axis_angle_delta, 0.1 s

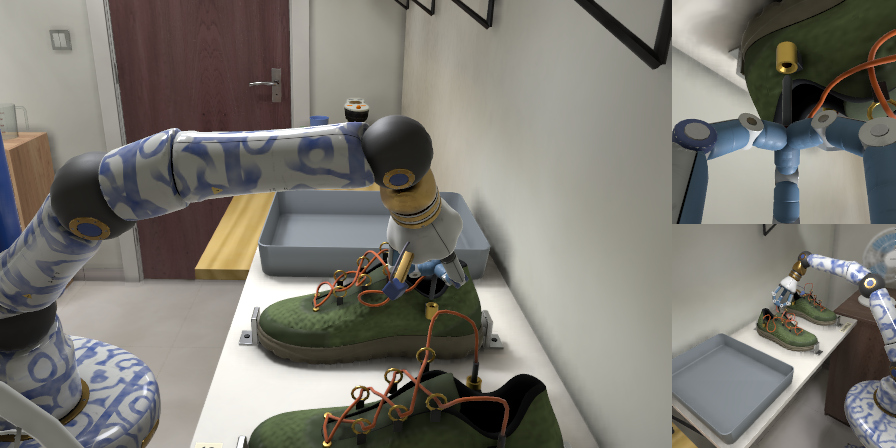R 666 70 1223, 23 58 -78, -67 68 31, 0, tips 0 -6 134, 8 5 133, -3 5 134. Base. Camera 642 -643 1567, -15 92 -37, 99 17 1

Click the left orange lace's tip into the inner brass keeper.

position: 0.1 0.2 -0.3; thumb: 0.0 0.4 -0.2; index: -0.3 -0.2 -0.2; middle: 0.5 -0.5 -0.4
base: 0.0 0.0 0.0
